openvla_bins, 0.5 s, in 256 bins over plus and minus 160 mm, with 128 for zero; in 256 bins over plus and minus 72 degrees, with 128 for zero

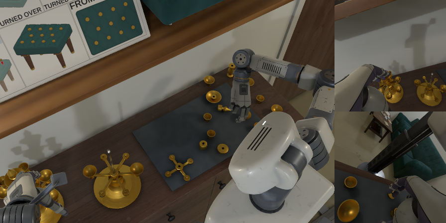R 281 0 1501, -17 59 79, 12 81 -58, 59, tips 15 9 124, 24 84 125, 6 84 125, -10 40 66, -21 39 59. L -276 191 872, 24 34 91, 68 61 -41, 96, tips 15 12 123, 21 -106 124, 4 -106 125, -13 -107 122, -28 -104 102. Base. Camera 1351, 1 -56 -83

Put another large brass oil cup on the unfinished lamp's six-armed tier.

160 125 164 129 121 124 159 128 128 128 128 128 128 128 128 128 128 128 128 128 128 128 128 128 128 128 128 128 255 128 128 128 128 128 128 128 128 128 128 128 128 128 128 128 128 128 128
